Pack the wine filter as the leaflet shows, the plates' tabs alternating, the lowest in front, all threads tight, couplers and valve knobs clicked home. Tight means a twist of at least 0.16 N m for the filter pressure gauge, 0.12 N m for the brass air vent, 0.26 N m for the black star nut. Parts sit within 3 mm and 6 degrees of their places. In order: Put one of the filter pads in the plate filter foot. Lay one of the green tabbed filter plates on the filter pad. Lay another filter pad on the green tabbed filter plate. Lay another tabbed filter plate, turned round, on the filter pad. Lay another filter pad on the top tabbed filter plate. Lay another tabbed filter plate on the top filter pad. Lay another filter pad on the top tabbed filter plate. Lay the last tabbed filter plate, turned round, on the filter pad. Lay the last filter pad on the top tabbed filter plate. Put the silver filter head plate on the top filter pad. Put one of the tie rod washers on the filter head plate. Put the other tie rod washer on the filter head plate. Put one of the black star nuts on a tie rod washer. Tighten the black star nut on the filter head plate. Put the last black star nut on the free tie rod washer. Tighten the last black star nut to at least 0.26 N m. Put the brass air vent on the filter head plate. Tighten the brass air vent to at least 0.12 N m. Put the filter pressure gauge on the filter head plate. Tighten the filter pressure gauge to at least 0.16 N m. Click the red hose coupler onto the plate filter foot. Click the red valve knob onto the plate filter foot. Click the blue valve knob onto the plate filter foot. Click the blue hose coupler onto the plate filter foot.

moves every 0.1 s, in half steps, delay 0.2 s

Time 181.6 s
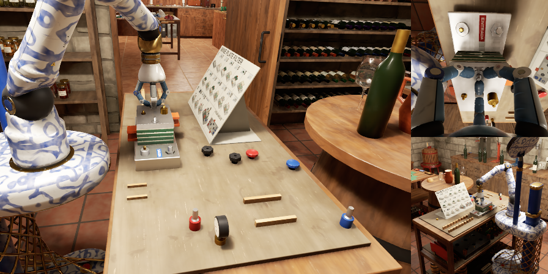C527 R458590474502600496596497472019t500481632i515508632m484509632e434495405

hold
hold
hold
Rm499500500
R500496500
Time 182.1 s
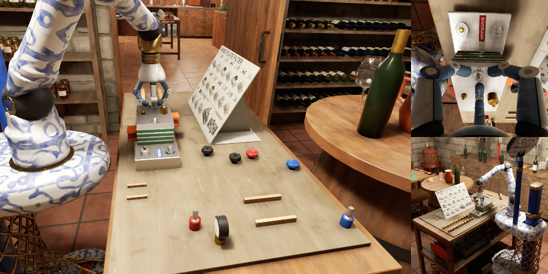C527 R458590474502600496596497472033t500475632i521512632m479512632e434495405

R500480500e498498494
R500462500e490494490
R500450500e483492490
R500452500e482492493
R500468500
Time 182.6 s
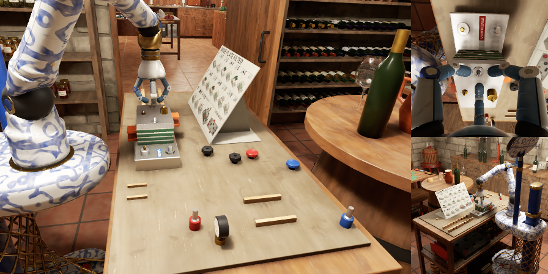C527 R458586474502600497596497472033t500475632i521512632m478512632e433494404

hold
hold
hold
Rt500498502i502501502m498501502
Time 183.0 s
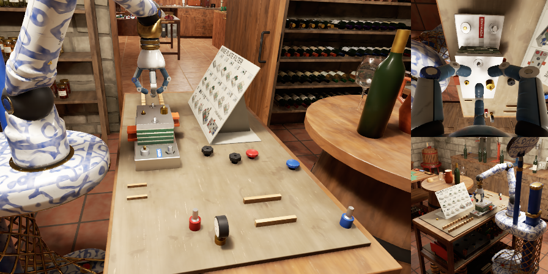C527 R458579474502600497596497472033t500475632i521512632m478512632e430493403

Rt500486511i513507511m488507511
Rt500465516i531517516m470518516
Rt500452512i541523512m460524512
Rt500462504i537521504m463521504
Rt500475498i523514498m477513498
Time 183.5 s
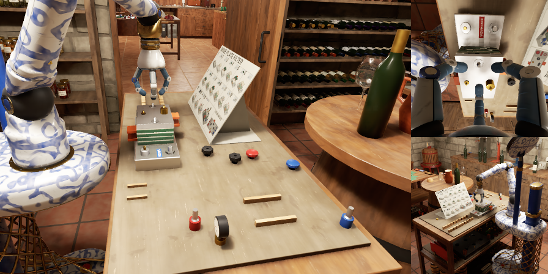C527 R458579474502600496596497472061t500461643i533519643m467519643e430493403

Rm489506498
hold
hold
Rt500499500
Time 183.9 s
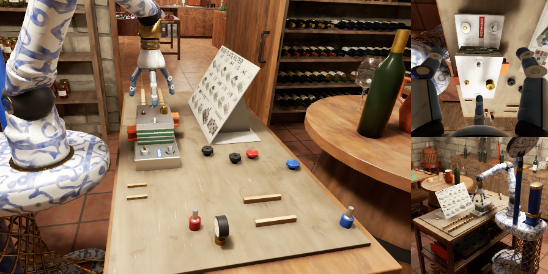C527 R458579474502600496596497472142t500420647i570540647m430540647e430493403

hold
R507494492500496500500t500509500i495497500m505497500
R520486480500488503500t500513500i490494500m510494500
R539480466498484504500i490494500m510495500
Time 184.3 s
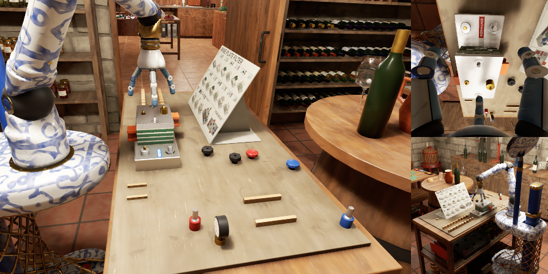C527 R458579474502600496596497472142t500418647i571541646m429541647e430493403

R557478453498482504500t500508500i490494500m509495500
R568482447498480504500t500506500i490494500m509495499e525526464
R571490448498480504500t500505500i490494500m509495500e531530467
R575500450497484502500t500505500i490494500m509495500e531530475
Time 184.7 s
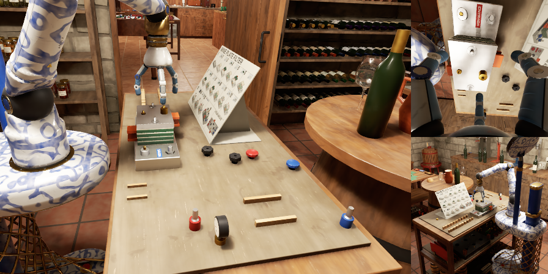C527 R465576468500600496598499482122t500431647i559534647m440535647e432496398

R575506450498486501500t500506500i490494500m510494500e529530479
R576512451500486500500t500507500i490494500m510494500e530532480
R576518454500488500500t500508500i490494500m510494500e533534483
R575524457500488500500t500508500i490494500m510494500e533536488
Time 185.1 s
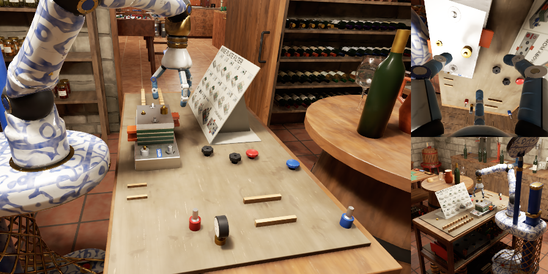C527 R480575457498600495600502494099t500438647i547527647m451529647e439502392

R575528460500490500500t500509500i490494500m510494500e534538489
R576532461502492499500t500508500i496498500m510494500e534540492
R575536464503492498500t500509500i495497500m505497500e532540493
R573542468502492496500t500512500m504498500e534542495
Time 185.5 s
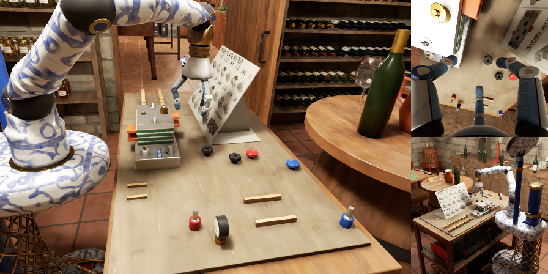C527 R496579448497600495600503503075t500448647i536521647m463522647e446510388

R572544469502494496500t500508500i499500500m501499500e533544498
R570548471503494498500t500503499i494497498m507496498e533546501
R568552475505492496500t500502500i499499500m501499500e531548502
R562550479504492495500t500502500i498499500m502499500e530546503
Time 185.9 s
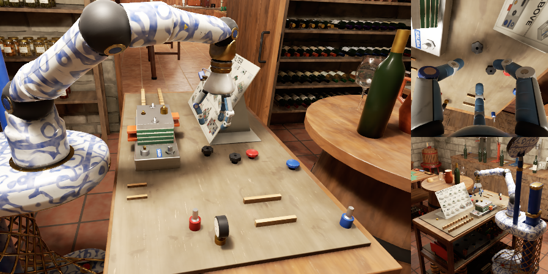C527 R512587441498600497600502508059t500461647i532518647m468518647e453519388

R551546485502492496500t500506499i496497499m504498499
R533540491502492496500t500503500i501500500m499501500
R516536498
R504524499
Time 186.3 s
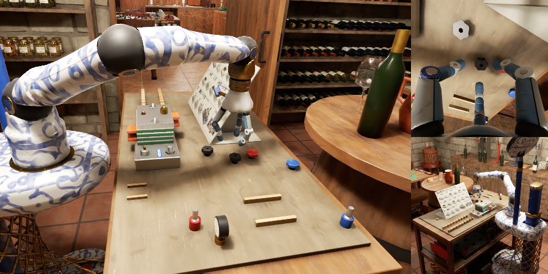C527 R524598436499600500599501514052t500463647i529517646m472516646e460529388

R501512502
hold
hold
hold
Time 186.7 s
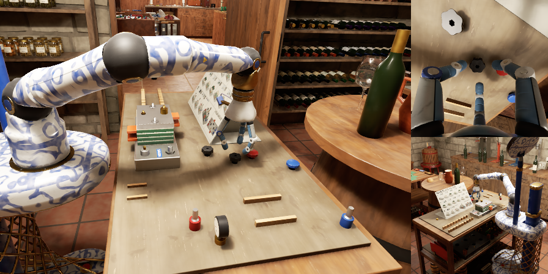C527 R527603435500600500599500516053t500465647i530517646m470517646e461532388

R496518495
R496536491498502501500
R497542492
R499534498e504518492
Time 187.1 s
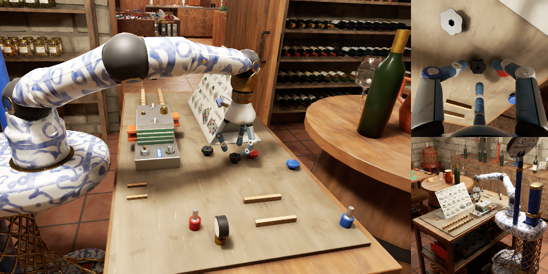C527 R526606435500600500599500516053t500465647i530517646m470517646e461532388

R500520500
hold
R500500500
hold
